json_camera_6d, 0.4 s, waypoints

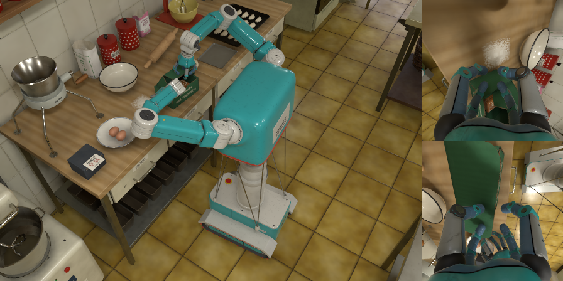R -132 -333 1917, -17 53 83, 14 85 -51, 42, tips 0 -27 123, 28 0 123, 0 28 123, -29 0 123. L -255 -196 1914, -46 17 87, -89 -15 -44, 28, tips 0 21 123, 21 0 123, 0 -21 123, -21 0 123. Base. Camera 1446, -3 -65 -76
{"right": {"position": [-0.132, -0.333, 1.917], "rotation": [0.975, -0.031, 0.222, 0.144, 0.846, -0.514], "gripper": 0.042, "thumb": [0.000, -0.027, 0.123], "index": [0.028, 0.000, 0.123], "middle": [0.000, 0.028, 0.123], "ring": [-0.029, 0.000, 0.123]}, "left": {"position": [-0.255, -0.196, 1.914], "rotation": [-0.058, 0.974, -0.218, -0.885, -0.151, -0.440], "gripper": 0.028, "thumb": [0.000, 0.021, 0.123], "index": [0.021, 0.000, 0.123], "middle": [0.000, -0.021, 0.123], "ring": [-0.021, 0.000, 0.123]}, "base": [0.000, 0.000, 0.000]}

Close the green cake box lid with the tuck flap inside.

{"right": {"position": [-0.131, -0.330, 1.918], "rotation": [0.976, -0.016, 0.216, 0.127, 0.851, -0.510], "gripper": 0.033, "thumb": [0.000, -0.023, 0.123], "index": [0.022, 0.000, 0.123], "middle": [0.000, 0.023, 0.123], "ring": [-0.021, 0.000, 0.123]}, "left": {"position": [-0.287, -0.222, 1.927], "rotation": [-0.091, 0.963, -0.255, -0.906, -0.186, -0.380], "gripper": 0.064, "thumb": [0.000, 0.043, 0.123], "index": [0.043, 0.000, 0.123], "middle": [0.000, -0.042, 0.123], "ring": [-0.042, 0.000, 0.123]}, "base": [0.000, 0.000, 0.000]}
